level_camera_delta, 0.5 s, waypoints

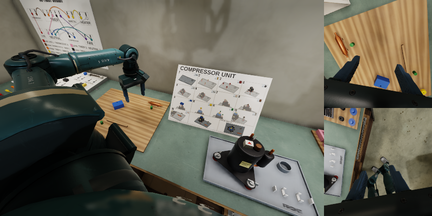R 470 276 -105, -1 100 -1, 12 0 -99, 48. L -134 401 546, 0 100 0, -78 0 -62, 78. Base. Head 48 41. Camera 554, 0 66 75, 100 0 0

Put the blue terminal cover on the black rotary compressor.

R500500500 L367579587499519499500 B500500500
